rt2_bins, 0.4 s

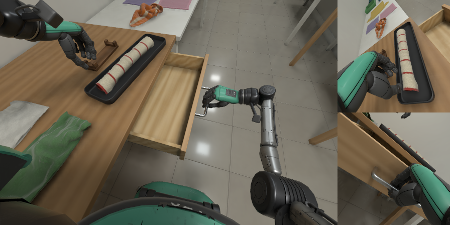R 521 -62 760, 4 55 -84, 7 83 55, 0, tips 15 43 122, 21 52 126, 6 49 123, -12 52 121, -29 59 110. L 437 333 1010, 8 -1 -100, -100 0 -8, 26, tips 15 -26 124, 21 -68 125, 4 -67 125, -13 -68 122, -28 -70 109. Base. Head 11 49. Camera 139 17 1261, 53 13 -84, 20 -98 -3

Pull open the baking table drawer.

0 128 120 128 128 128 128 255 128 128 128 128 128 128 128 128 128 128 128 128 128 128 128 128 128 128 128 128 128 186 128 128 128 128 128 128 128 128 128 128 128 128 128 128 128 128 128 128 128 128
